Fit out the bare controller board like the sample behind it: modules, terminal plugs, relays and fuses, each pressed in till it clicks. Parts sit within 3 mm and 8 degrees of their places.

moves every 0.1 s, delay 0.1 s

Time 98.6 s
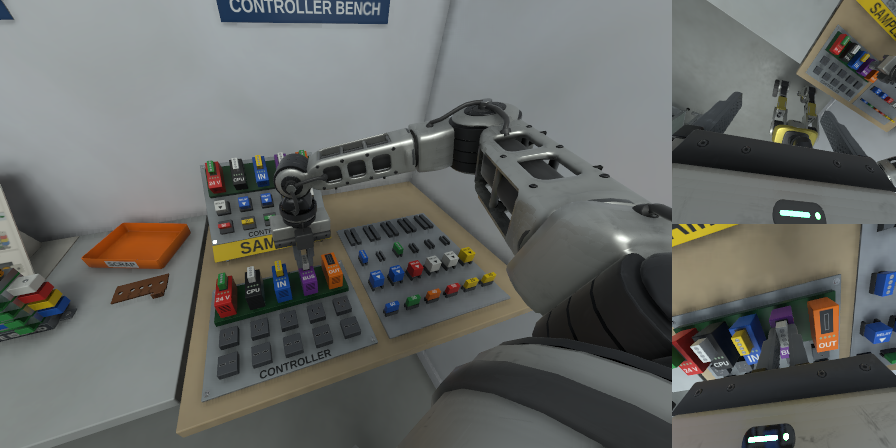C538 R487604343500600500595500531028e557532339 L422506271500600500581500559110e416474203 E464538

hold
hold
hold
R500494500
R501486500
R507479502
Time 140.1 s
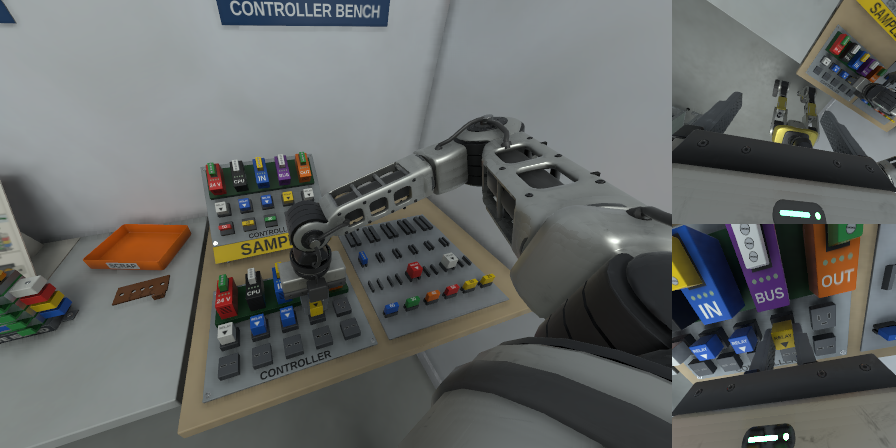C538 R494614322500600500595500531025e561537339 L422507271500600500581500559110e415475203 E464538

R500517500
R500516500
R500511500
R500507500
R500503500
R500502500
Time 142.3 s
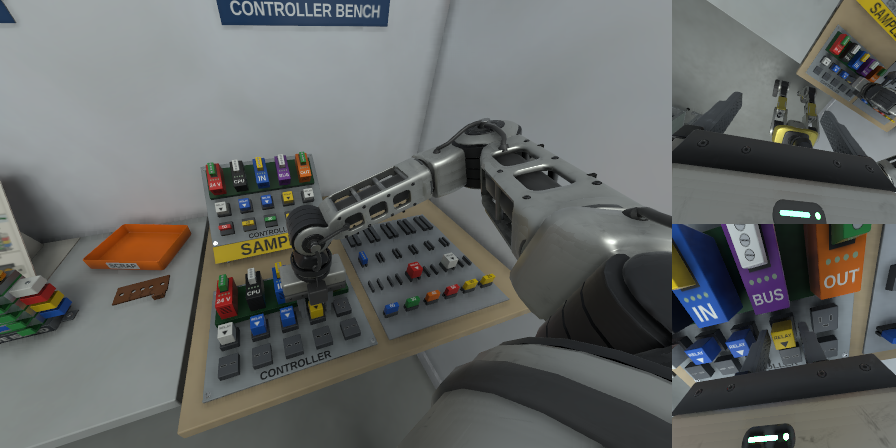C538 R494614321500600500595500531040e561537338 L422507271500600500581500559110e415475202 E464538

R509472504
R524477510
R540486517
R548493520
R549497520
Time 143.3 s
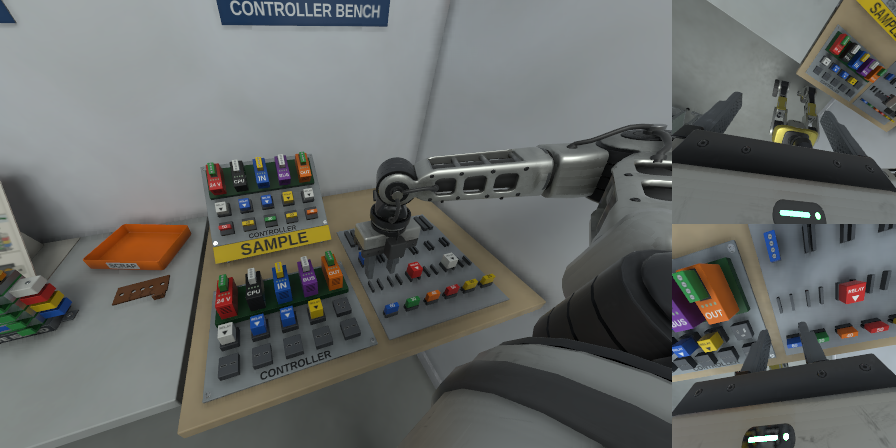C538 R533603338499600500595501531040e603536315 L422507271500600500581500559110e415475202 E464538

R549500521
R549500521e519505472
R549501520e515507474
R547502520e512506479
R545502519e509503483
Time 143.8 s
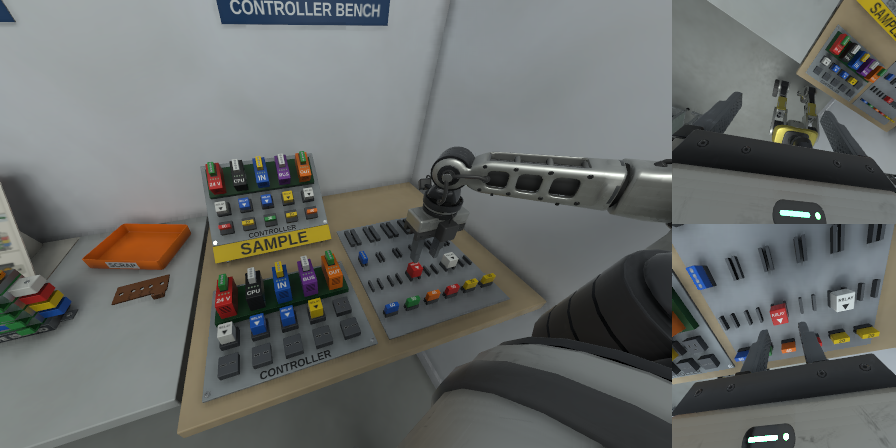C538 R560603349499600500595501531040e614539301 L422507271500600500581500559110e415474202 E464538

R538505516e506502488
R530507513
R520508509
R511508505
R504505502
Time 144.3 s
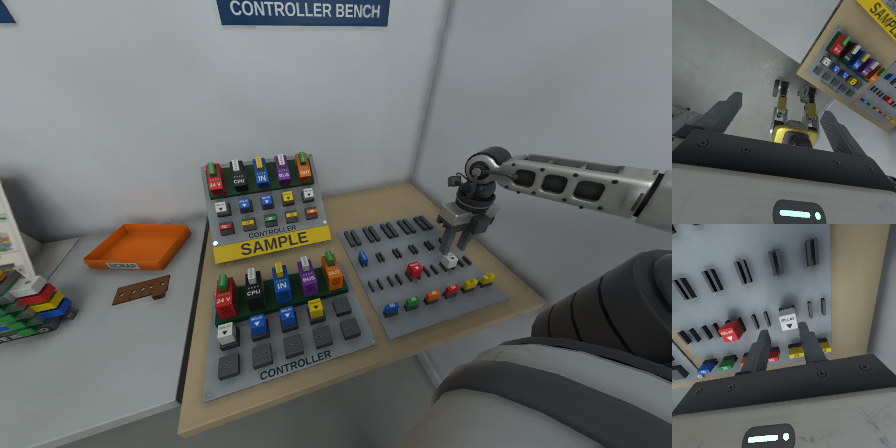C538 R576606356499600500595501531040e616539297 L422507270500600500581500559110e415475202 E464538

hold
hold
R500500500
hold
R500506500
R499518500
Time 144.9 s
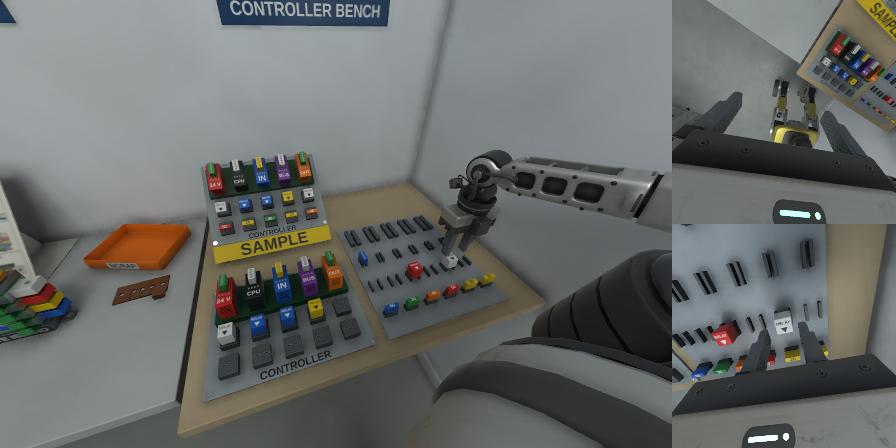C538 R577608357500600500595500531040e616539297 L422507270500600500581500559110e415475202 E464538

R500524500
R500521500
R500514499
hold
hold
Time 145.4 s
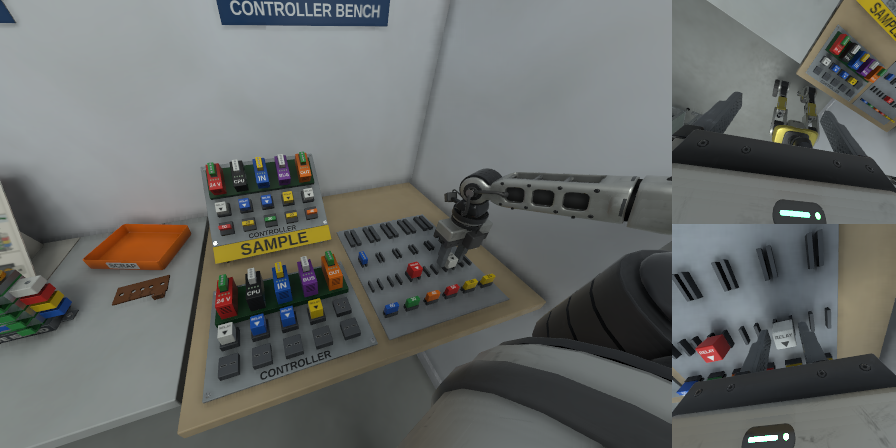C538 R577617356500600500595500531040e614538300 L422507271500600500581500559110e415475202 E464538

hold
R500500501500500500460
hold
R500500500
hold
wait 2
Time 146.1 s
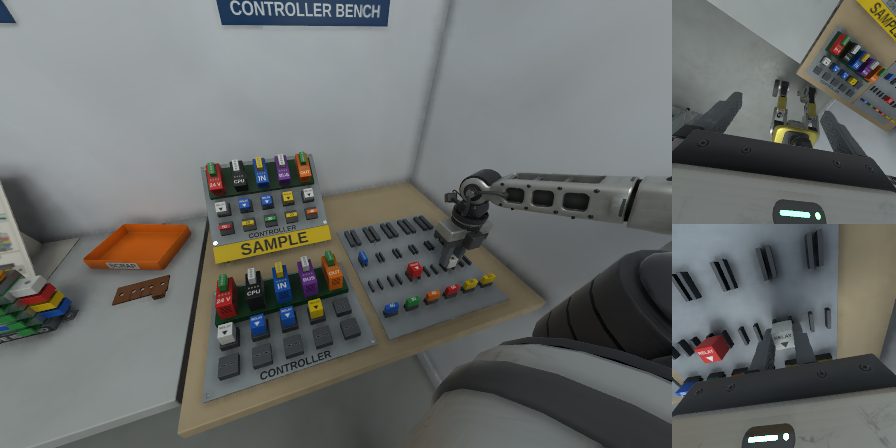C538 R577617357500600500595500531025e614538300 L422507271500600500581500559110e415475202 E464538

R500493500
R499486500
R493479497
R486475494
R473478488e499503501
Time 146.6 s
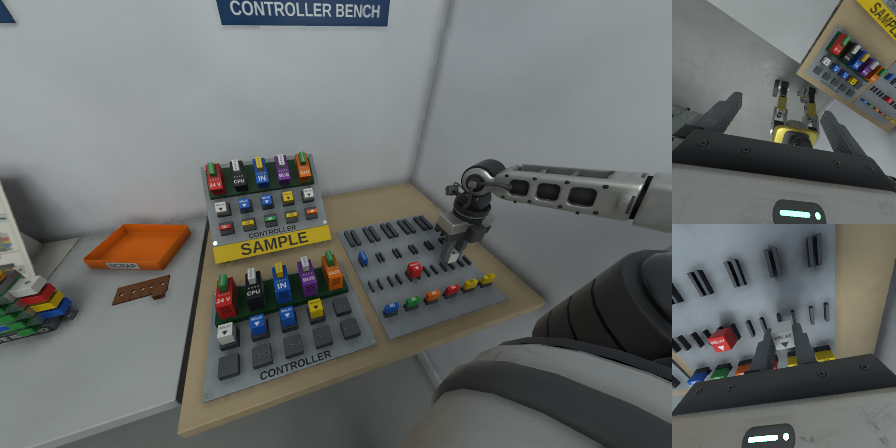C538 R574609355500600500595500531025e615538298 L422507270500600500581500559110e415475202 E464538

R461484483
R454491480
R453496479
R453499479
R453500479
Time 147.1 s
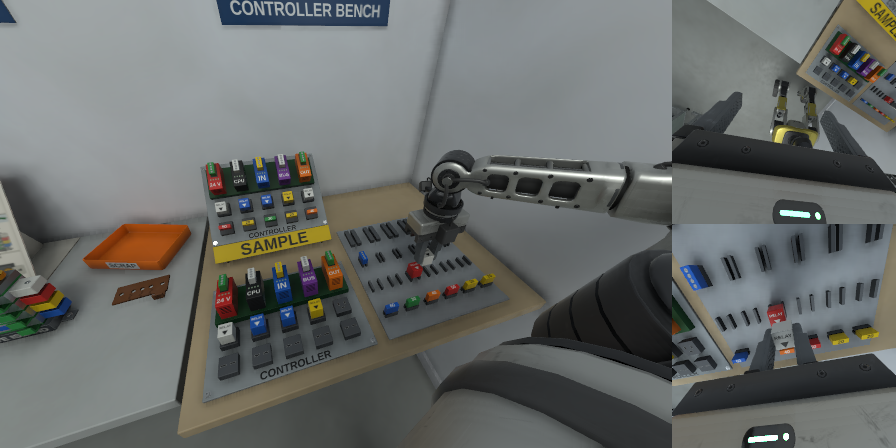C538 R550604345500600500595500531025e610537306 L422507271500600500581500559110e415475202 E464538

R453500479
R452500480
R452501480
R453501479e464493532 Le500500499
R455503479e461492530
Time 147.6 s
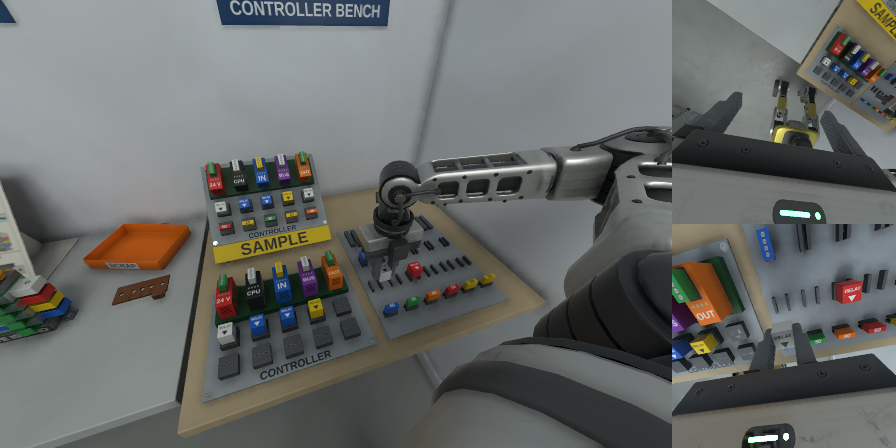C538 R525604333500600500595500531025e594535323 L422507270500600500581500559110e415475202 E464538

R458506482
R465511485
R474514489
R485514493
R494511497
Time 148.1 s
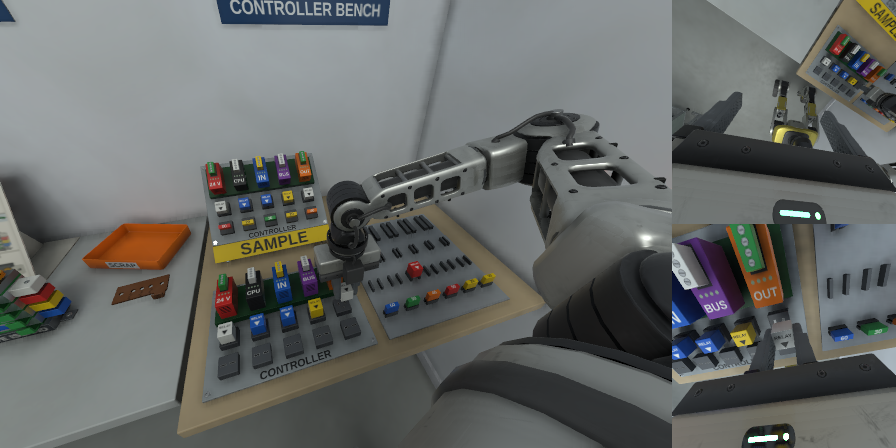C538 R508610326500600500595500531025e577535334 L422506271500600500581500559110e416474202 E464538

R498507500
hold
R500501500
hold
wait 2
R501502500
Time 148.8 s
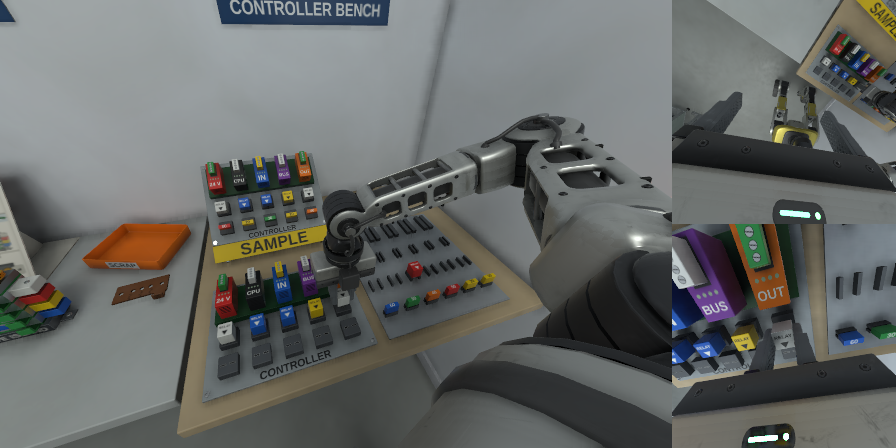C538 R508612326500600500595500531025e576535334 L422506271500600500581500559110e416474202 E464538

R501504500
R501508500
R500511500
R501514500
R501517500
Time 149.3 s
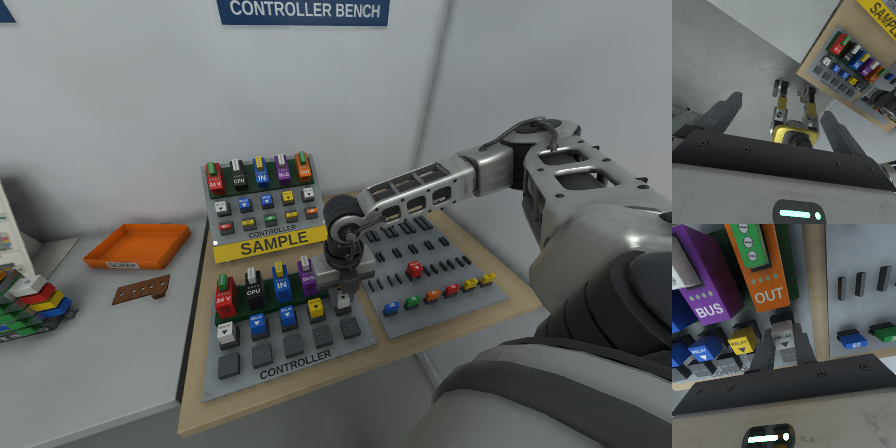C538 R508615326500600500595500531025e576537335 L422507271500600500581500559110e415475203 E464538

R501516500
hold
R501507500
R501503500
R501502500
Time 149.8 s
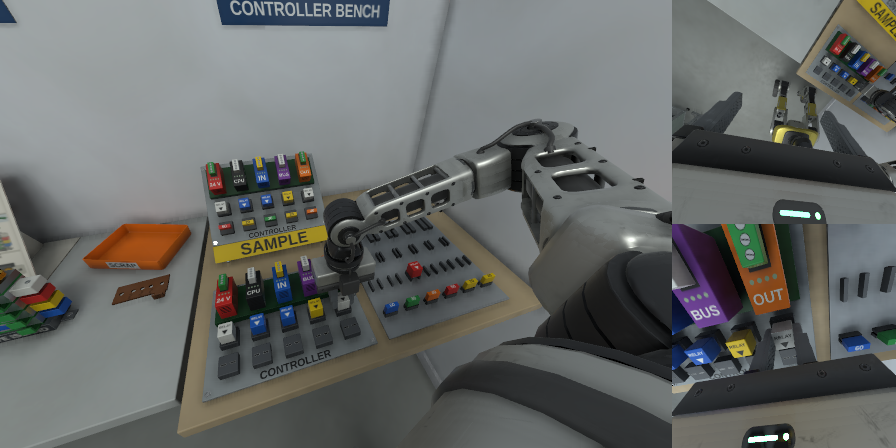C538 R508615326500600500595500531025e576537334 L422507270500600500581500559110e416475203 E464538

hold
hold
hold
R500500500500500500500
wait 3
R500500500500500500515
hold
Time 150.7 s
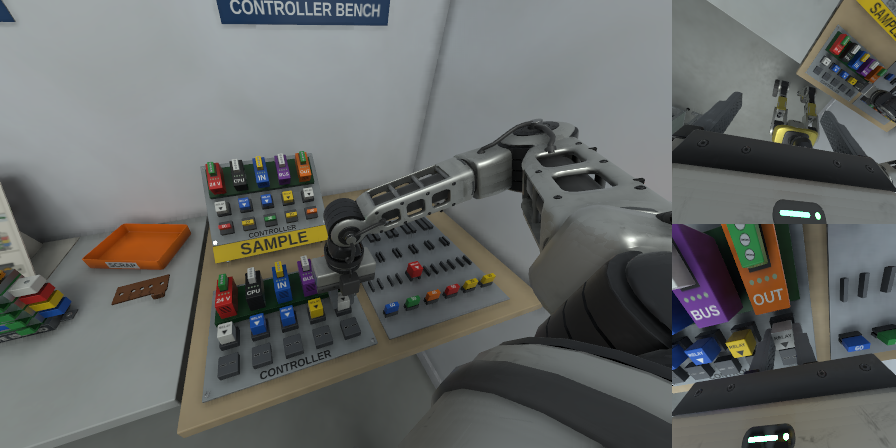C538 R508615326500600500595500531026e576537334 L422506270500600500581500559110e416474202 E464538

hold
hold
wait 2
R500494500
R501487500
R504478500
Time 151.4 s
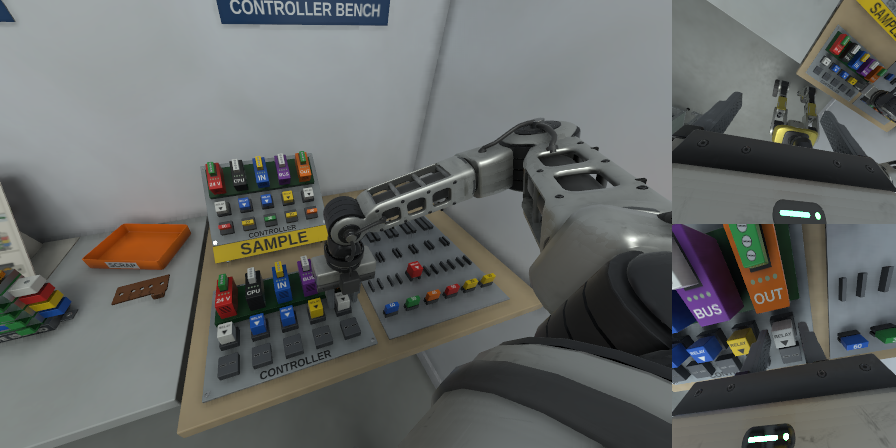C538 R508613326500600500595500531040e577536334 L422506271500600500581500559110e416474202 E464538

R510473501
R525478504
R540486506
R549494507
R550498507
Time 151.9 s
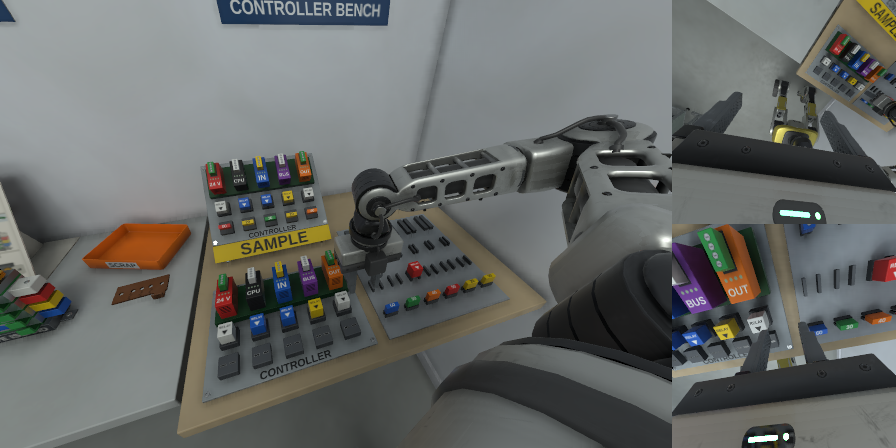C538 R524603328499600500595501531040e595535323 L422506270500600500581500559110e416474202 E464538

R550500507
R550500507500500499500
R551501507
R550501507e527509454
R549502507e522509456
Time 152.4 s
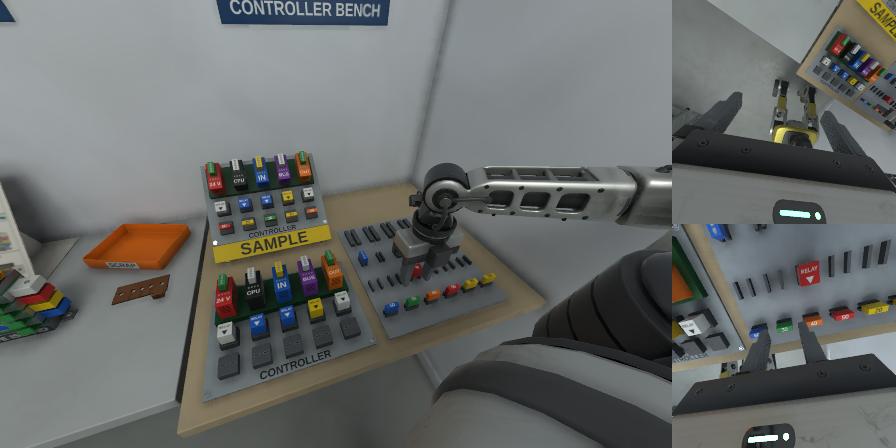C538 R551603332500600500595500531040e615538299 L422506271500600500581500559110e416474202 E464538

R546504506e516507461
R538507505e510504471
R529509504
R519510503
R510510502
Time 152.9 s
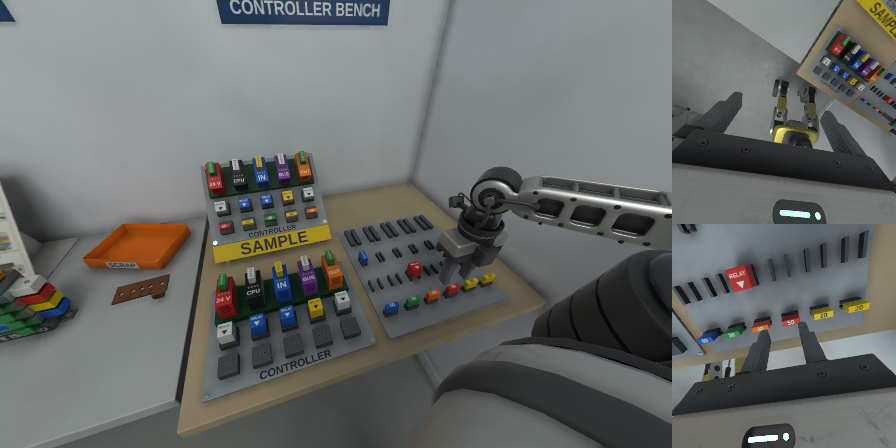C538 R569607335500600500595500531040e620541284 L422506271500600500581500559110e416474202 E464538

R504506501
hold
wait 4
R499500500
hold
hold
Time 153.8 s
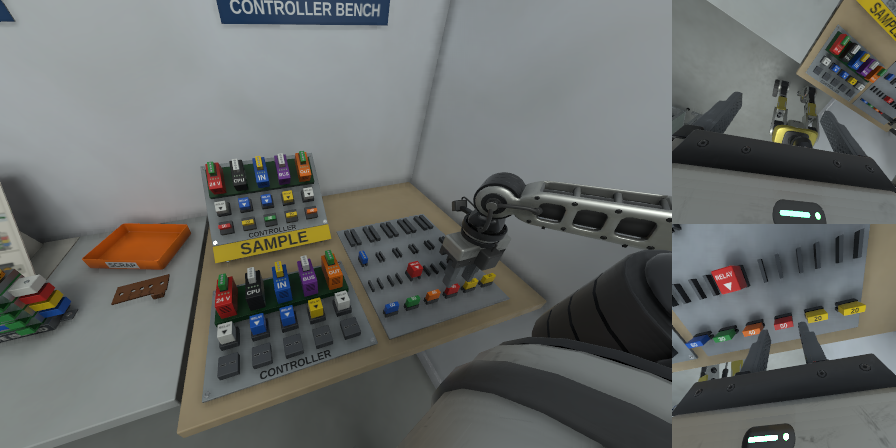C538 R570608335500600500595500531040e620540284 L422506270500600500581500559110e416474202 E464538

hold
R500511500
R500520501
R500521501
R500516500
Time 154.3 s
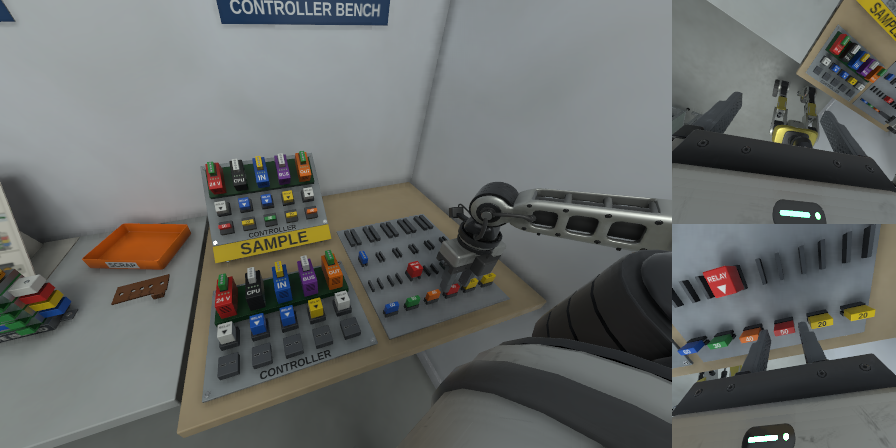C538 R570615335500600500595500531040e620540286 L422506271500600500581500559110e416474202 E464538

R500508500
hold
R500500500
R500500500500500500460
hold
hold
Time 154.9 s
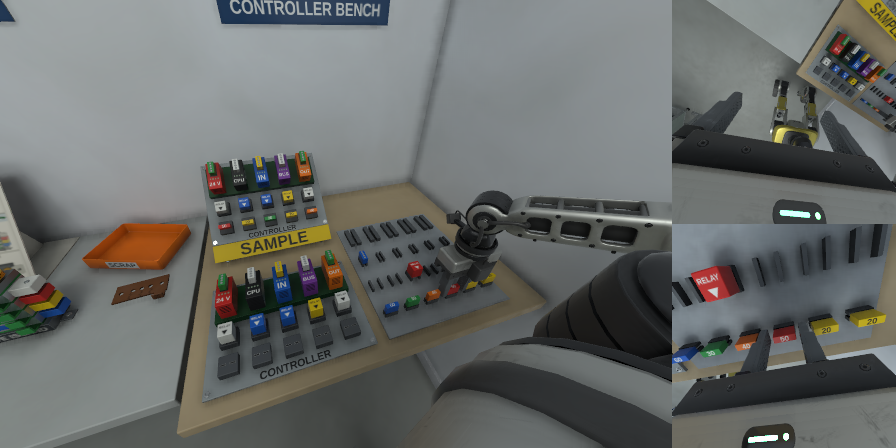C538 R570617335500600500595500531028e619539287 L422506271500600500581500559110e416474202 E464538

hold
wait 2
R500493500
R499485500
R497476498e502503493
R492472496e501506495
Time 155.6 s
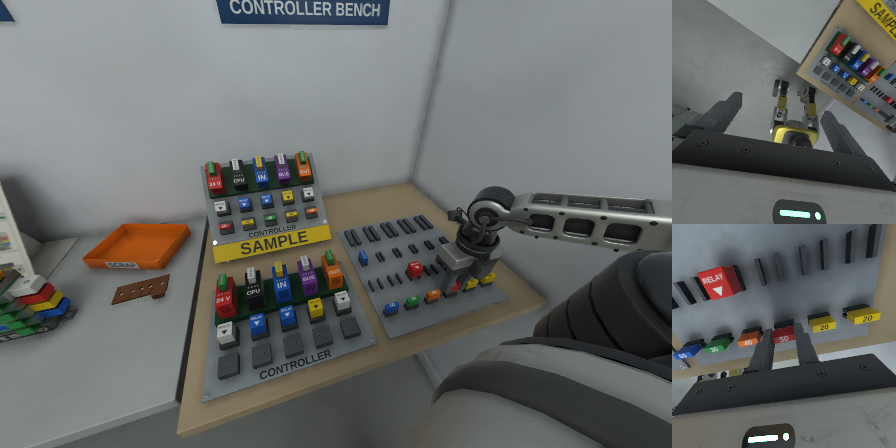C538 R570613335500600500595500531028e620540285 L422506271500600500581500559110e416474202 E464538

R476477492
R460486487
R452494484
R451498484
R450500483
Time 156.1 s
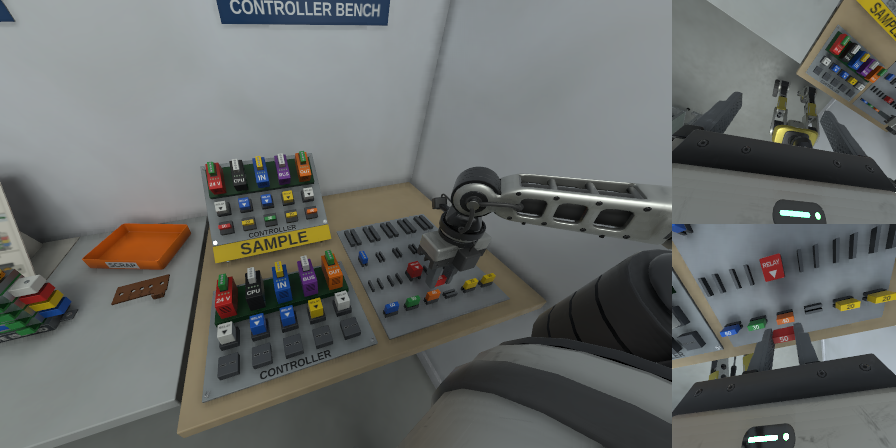C538 R552604329501600501595499531028e615539299 L422506271500600500581500559110e416474202 E464538

R450500483
R450500483
R450500483
R451500483e450491544 Le500500500
R451500483
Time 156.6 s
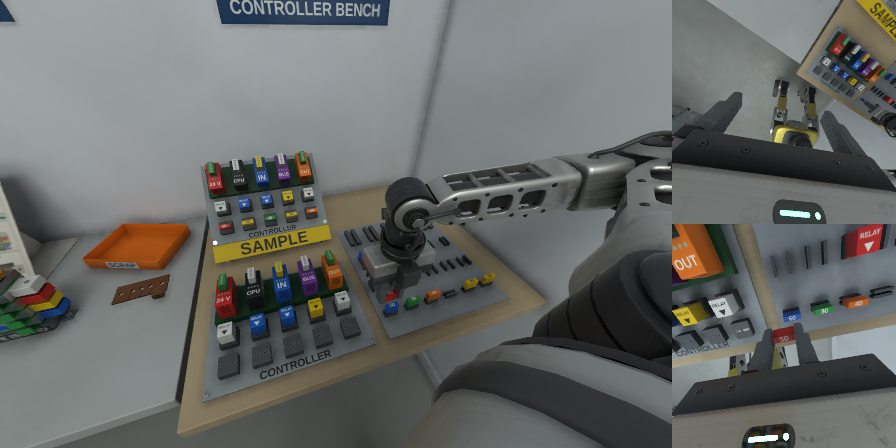C538 R525604319501600500595499531028e593535325 L422506271500600500581500559110e416474202 E464538

R450499484
R450500483
R450500483
R451500483e438497514
R451500483e439498508
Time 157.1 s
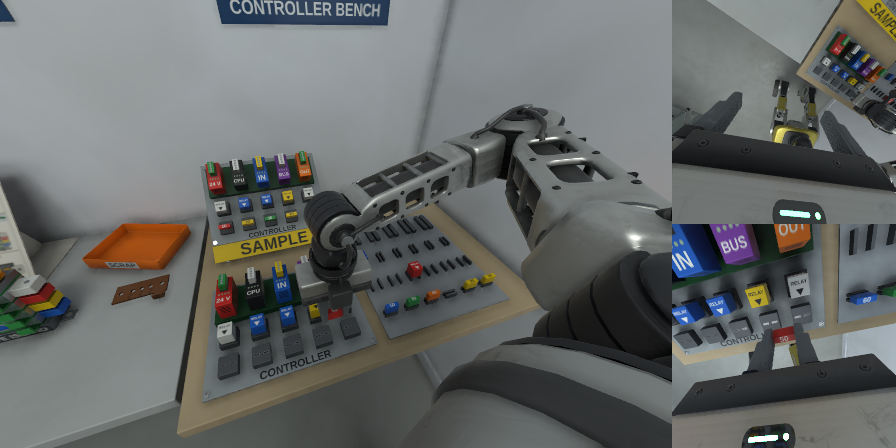C538 R498604310501600500595499531028e559533339 L422506271500600500581500559110e416474202 E464538

R450500483e441499503
R450500483
R451501484
R453504484
R455506485
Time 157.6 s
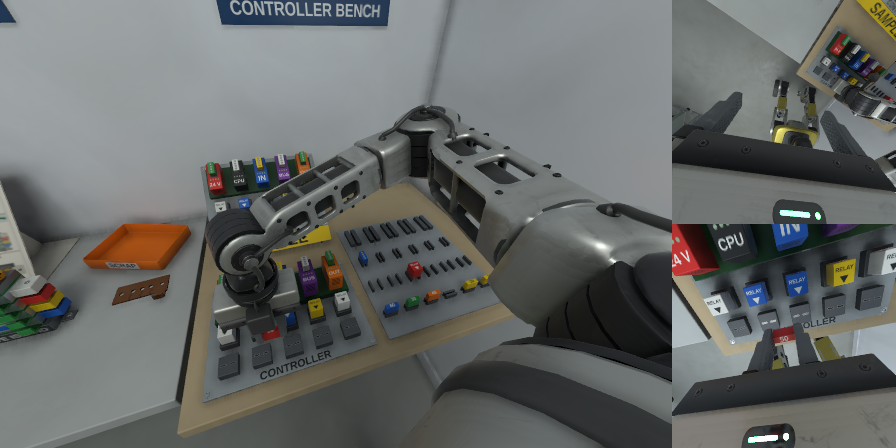C538 R472605301501600500595499531028e529534337 L422507270500600500581500559110e416474202 E464538

R463511488
R473514492
R485514496
R494511498
R499507500
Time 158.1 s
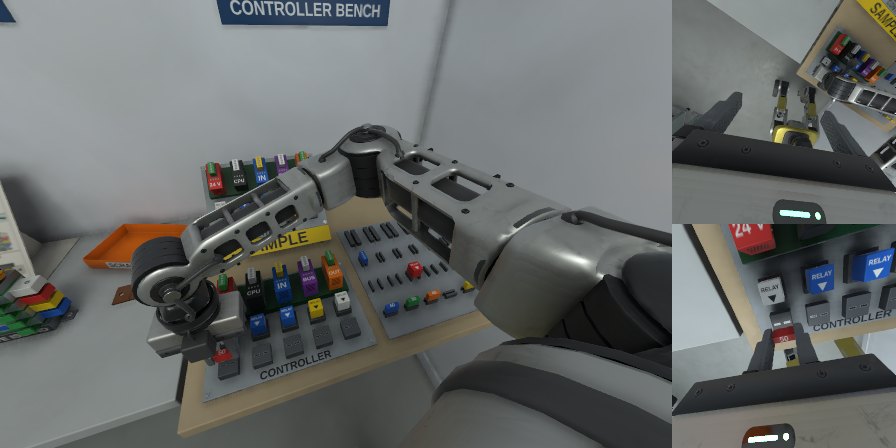C538 R457611296500600500595500531028e517539332 L422507271500600500581500559110e416474202 E464538

R500503500
R500501500
hold
hold
R500502500
R500504501
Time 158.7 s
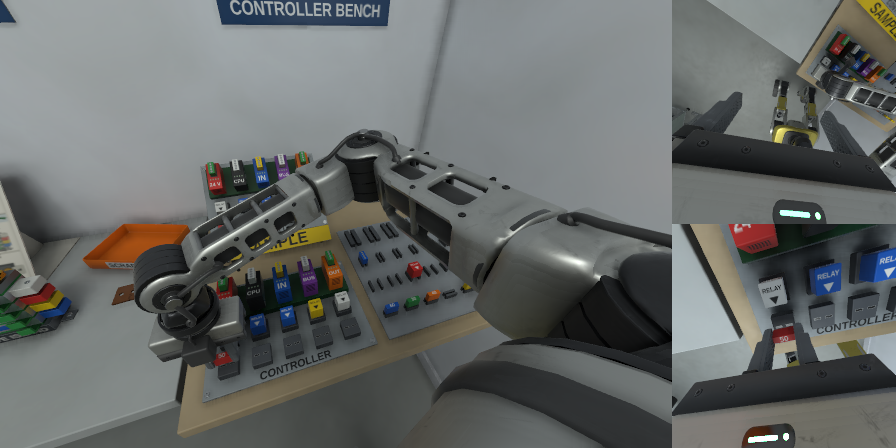C538 R457612296500600500595500531028e516540332 L422507271500600500581500559110e416474202 E464538

R500508501
R500511500
R500513500
R500514500
R500513500
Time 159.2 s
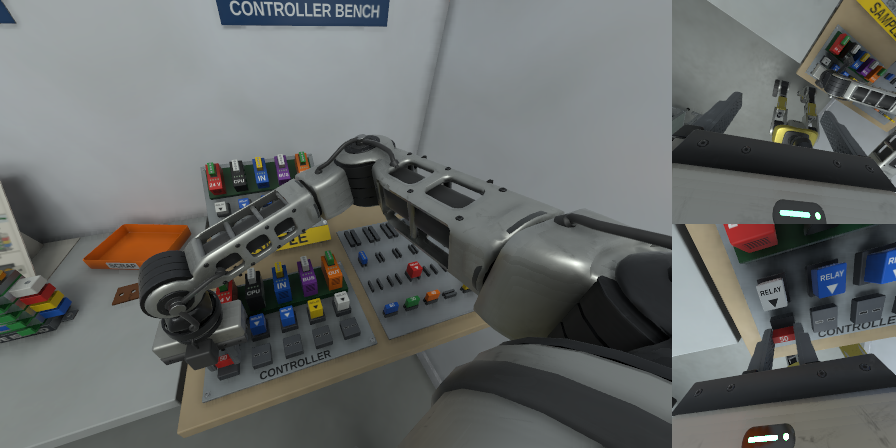C538 R456616296500600500595500531028e516542332 L422507271500600500581500559110e415475203 E464538

hold
R500505500
R500502500
hold
hold
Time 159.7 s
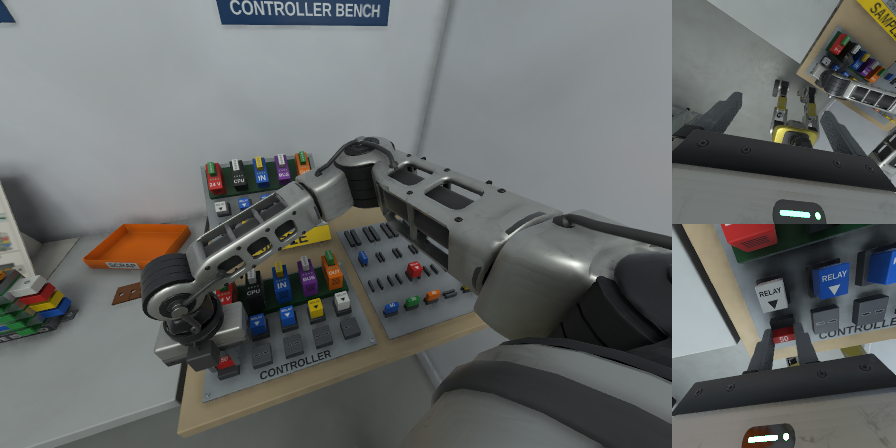C538 R457616296500600500595500531028e516542332 L422507270500600500581500559110e416475202 E464538

R500500500
hold
hold
hold
R500500500500500500513
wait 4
R500493500
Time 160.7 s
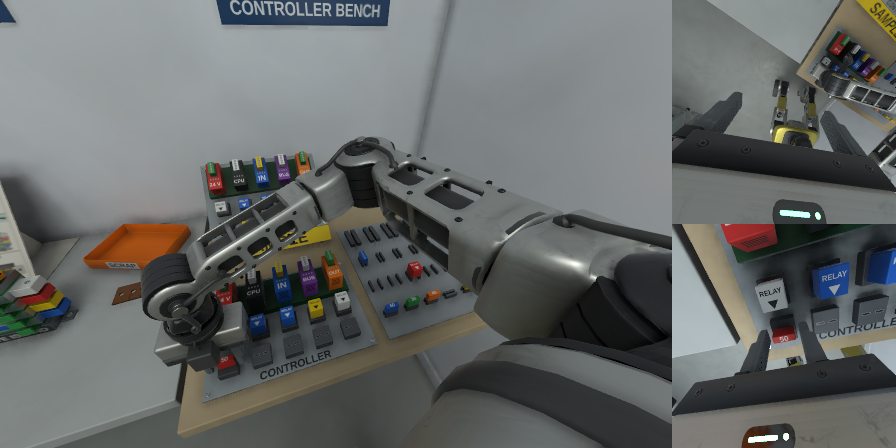C538 R457616296500600500595500531041e516542332 L422507271500600500581500559110e416474202 E464538

R501485501
R506477503
R514474505
R530480510
R545490515
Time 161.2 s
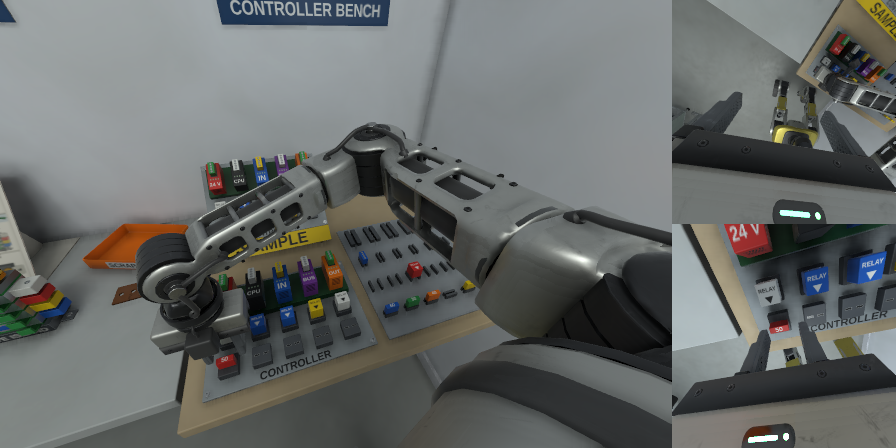C538 R461606298500600500595500531041e524536335 L422507270500600500581500559110e416475202 E464538

R553497517
R553499518
R553500518
R553501518e561495499
R554501518
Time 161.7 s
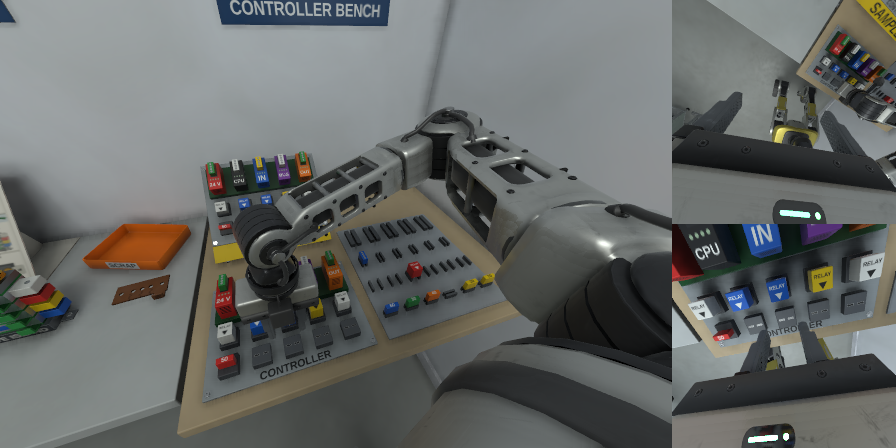C538 R489604307499600500595500531041e556534339 L422507270500600500581500559110e416474202 E464538

R553500518
R553500518
R553500518
R553501518
R553501518
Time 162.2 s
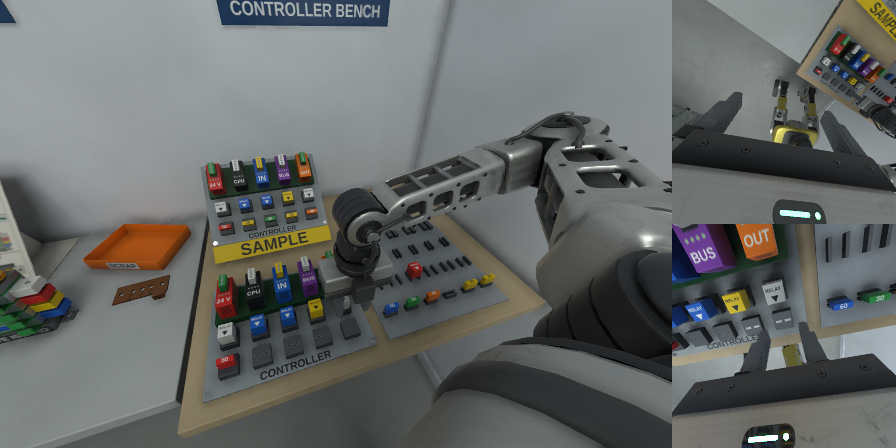C538 R518605317499600500595500531041e591535326 L422507271500600500581500559110e415475202 E464538

R554500518
R554500517
R553500518e537508448
R553500518e530508450
R553500518e523508453
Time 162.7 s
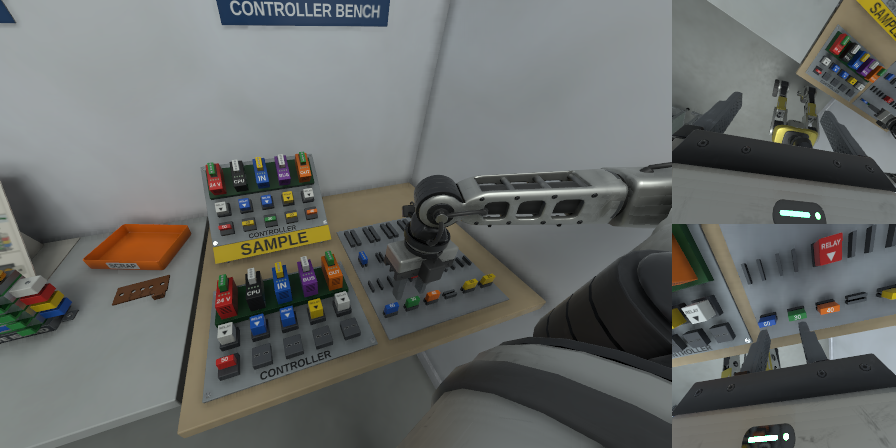C538 R547604327500600500595500531041e615539298 L422507270500600500581500559110e416475202 E464538

R553500518e516507459
R551501518
R549503517
R542505514
R533506511
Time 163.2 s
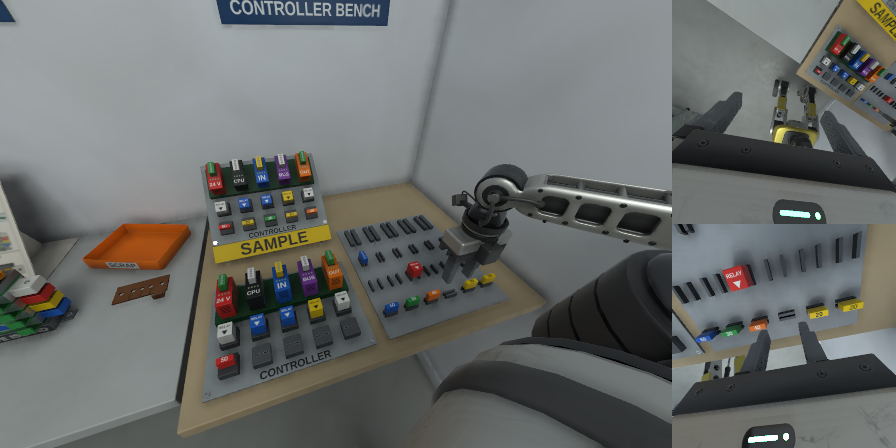C538 R574605336500600500595500531041e621540281 L422506271500600500581500559110e416474202 E464538

R521508507e501502494
R512509504e501503496
R505506502
hold
hold
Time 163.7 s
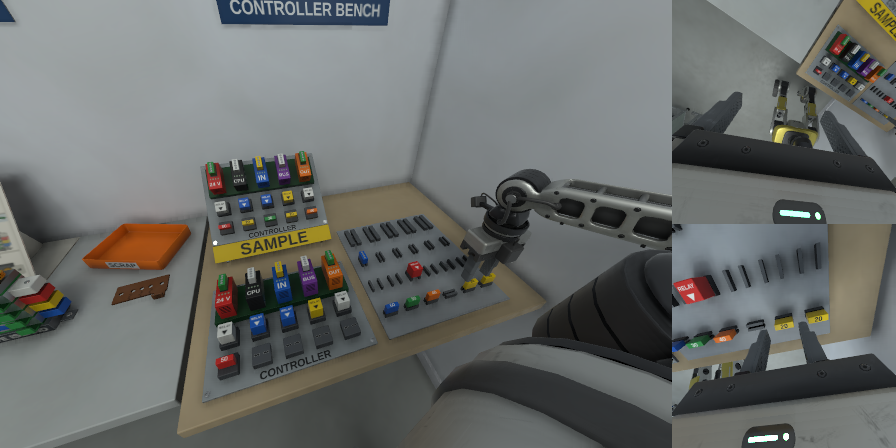C538 R582609339500600500595500531041e621541279 L422506270500600500581500559110e416474202 E464538

hold
R500510500
R500519500
R500520500
R500515500
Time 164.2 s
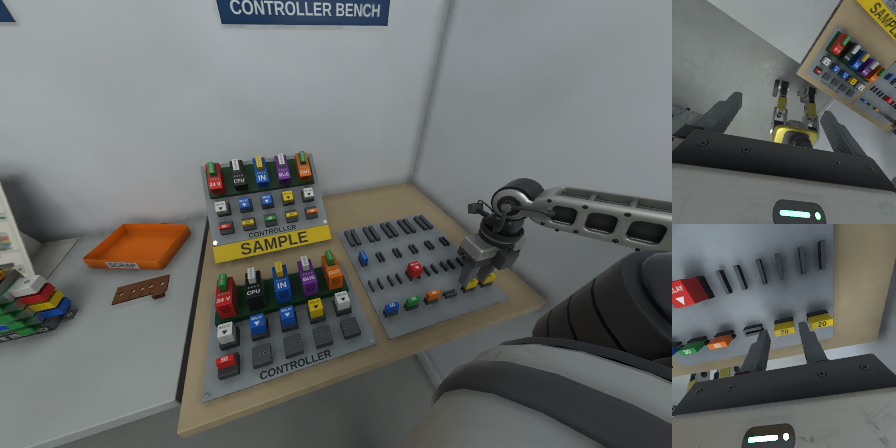C538 R582615339500600500595500531041e621540281 L422506271500600500581500559110e416474202 E464538

R500508500
R500503500
hold
R500500500500500500460
hold
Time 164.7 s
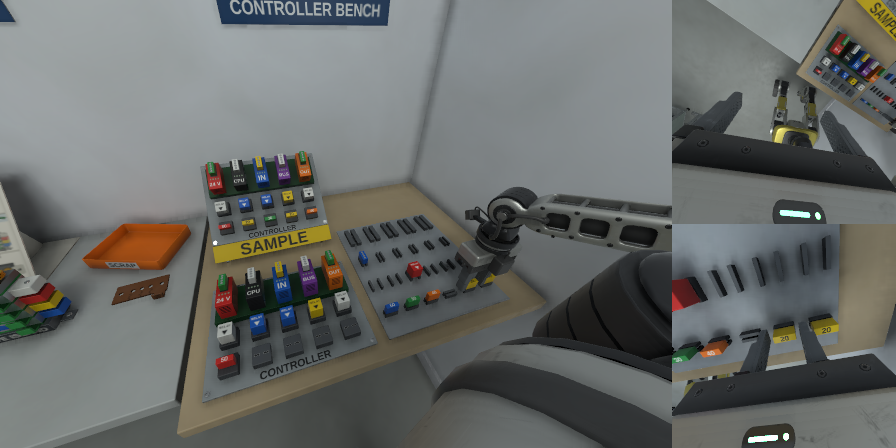C538 R582617339500600500595500531039e621540282 L422506271500600500581500559110e416474202 E464538

hold
hold
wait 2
R500492500
R499484499e501503494
R491478496
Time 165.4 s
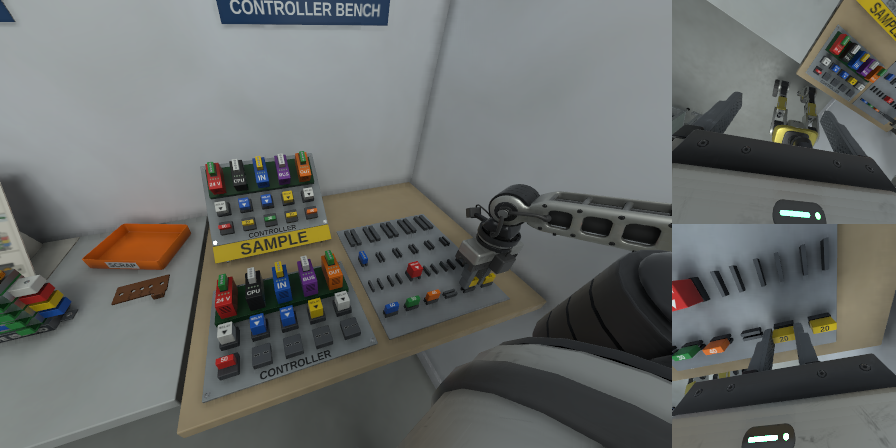C538 R582614339500600500595500531028e621540281 L422507271500600500581500559110e416474202 E464538

R481476494
R467481489
R455488485e495501519
R449495483
R448498483
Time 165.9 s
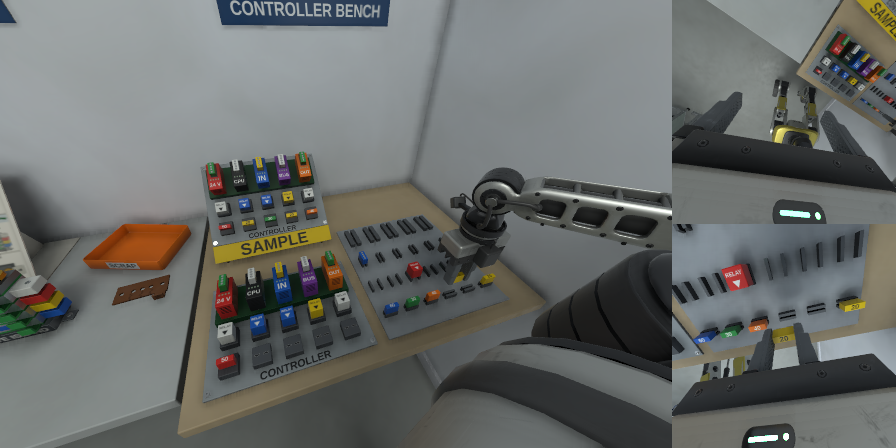C538 R563606333500600501595499531028e619541288 L422507271500600500581500559110e415475202 E464538

R448500481
R448500482
R448500482
R448500482
R448500482
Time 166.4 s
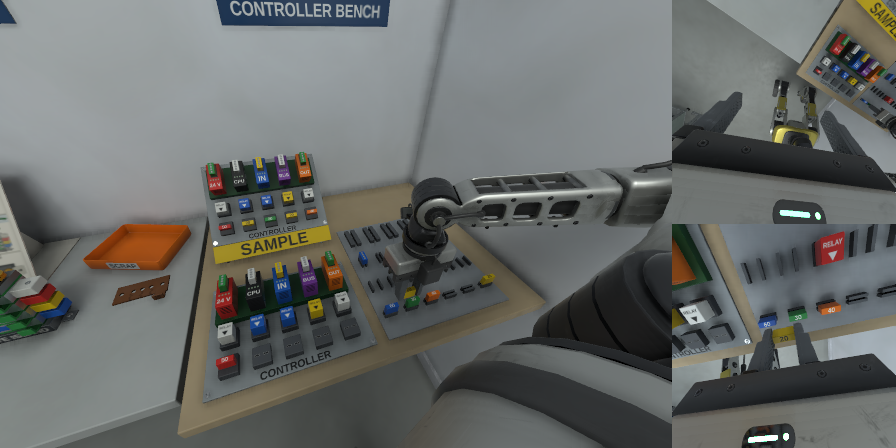C538 R535606322501600500595499531028e605537313 L422507271500600500581500559110e415475202 E464538

R447500483
R447500483e442493543 Le500501500
R448500482e439492537
R448499483
R448500482
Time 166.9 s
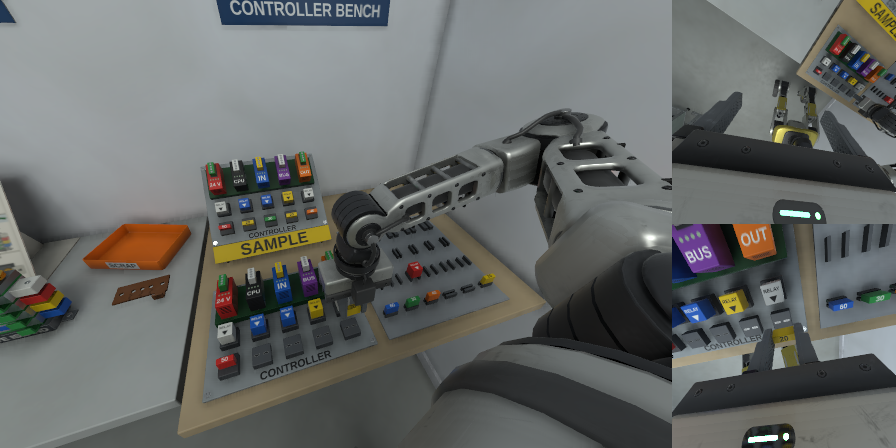C538 R507606313501600500595499531028e573534335 L422507271500600500581500559110e415475202 E464538

R448500482
R448500482e437501508
R450502483e440501502
R453505484e446502498
R460508486
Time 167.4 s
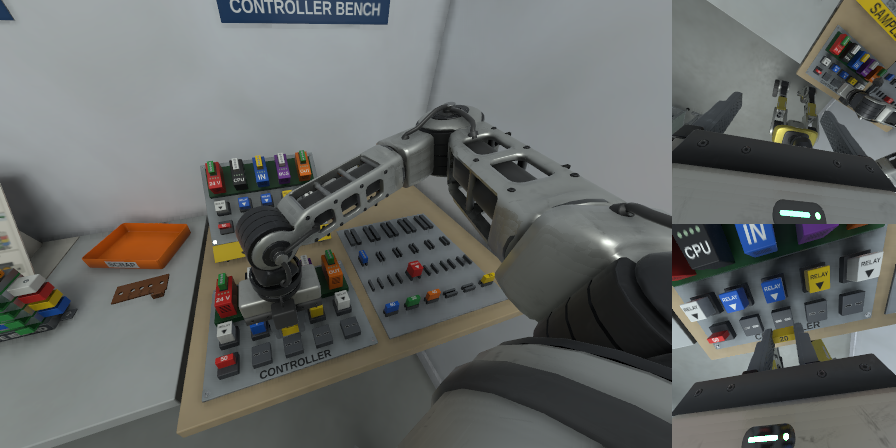C538 R480606303501600500595499531028e540534339 L422506271500600500581500559110e416474202 E464538

R470511490
R482513494
R491511498
R497507499
R500503500
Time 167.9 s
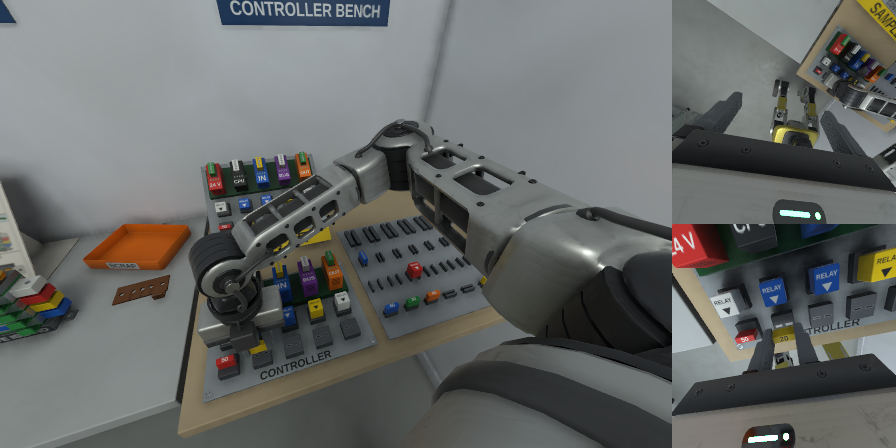C538 R470612300500600500595500531028e529538337 L422507270500600500581500559110e415475202 E464538

hold
hold
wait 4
R501500500
hold
hold
